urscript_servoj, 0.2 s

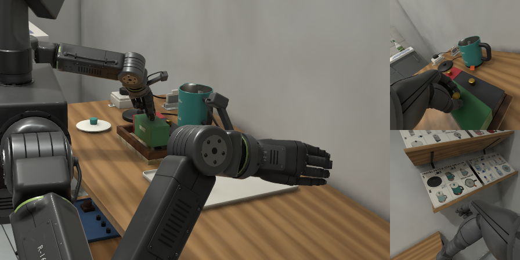R joints 0 61 39 135 -112 67 -95, 451 -323 348, 57 69 -45, 80 -58 13, 81, tips 13 -10 103, 18 89 104, 3 90 105, -11 90 102, -24 88 86. L joints 56 93 -63 108 48 -73 110, 455 558 125, 30 -4 -95, -18 -98 -2, 11, tips 12 -29 105, 18 -53 104, 2 -52 103, -8 -34 56, -18 -33 50. Torso joints 663. Base. Camera -1 -1164 724, 30 89 -34, 95 -31 5
servoj([0.0019, 1.0635, 0.6752, 2.3590, -1.9519, 1.1620, -1.6601]) # right
rq_move(0) # right
set_thumb([0.013, -0.010, 0.103]) # right
set_index([0.018, 0.089, 0.104]) # right
set_middle([0.003, 0.090, 0.105]) # right
set_ring([-0.011, 0.090, 0.102]) # right
set_little([-0.024, 0.088, 0.086]) # right
servoj([0.9687, 1.6239, -1.1011, 1.8809, 0.8337, -1.2782, 1.9216]) # left
rq_move(221) # left
set_thumb([0.012, -0.029, 0.105]) # left
set_index([0.018, -0.053, 0.104]) # left
set_middle([0.002, -0.052, 0.103]) # left
set_ring([-0.008, -0.034, 0.056]) # left
set_little([-0.018, -0.033, 0.050]) # left
set_torso([0.663])
set_base([0.000, 0.000, 0.0000])

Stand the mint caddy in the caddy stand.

servoj([0.0013, 1.0625, 0.6768, 2.3594, -1.9512, 1.1627, -1.6611]) # right
servoj([0.9582, 1.6126, -1.1095, 1.8619, 0.8200, -1.2649, 1.9276]) # left
rq_move(255) # left
set_thumb([0.013, -0.041, 0.101]) # left
set_index([0.018, -0.047, 0.102]) # left
set_middle([0.003, -0.047, 0.101]) # left
set_base([0.000, 0.000, -0.0003])
